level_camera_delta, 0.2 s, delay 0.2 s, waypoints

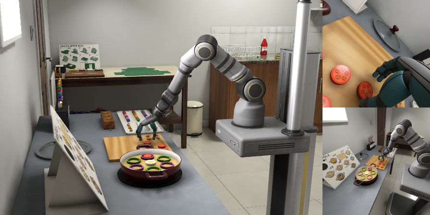R -64 578 1729, 0 100 0, -100 0 -5, 47, tips 12 10 105, 18 69 106, 3 69 106. Base. Camera 1424, 0 24 97, 100 0 0

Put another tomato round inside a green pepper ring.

R500519501499500500487t500506500i500493500m500492500 B500500500
